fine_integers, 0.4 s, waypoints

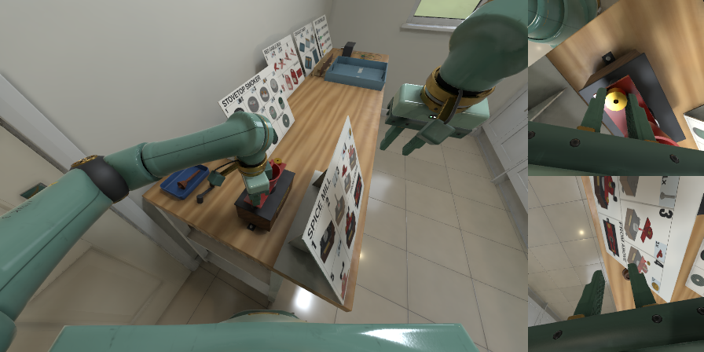R 416 -278 1170, 26 -10 -96, 38 92 0, 32. L 407 25 999, 0 -1 -100, 95 32 0, 27. Base. Head 0 49. Camera 131 -1 1408, 65 0 -76, 0 -100 0
41573,-27818,117023,5563,28070,-740,3244,40660,2501,99923,18314,25430,-60,2691,0,0,0,-47,8619

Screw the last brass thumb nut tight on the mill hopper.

41642,-27840,117011,5579,28057,-784,3244,40619,2462,99885,19184,24789,-77,0,-41,0,-6,-25,8604
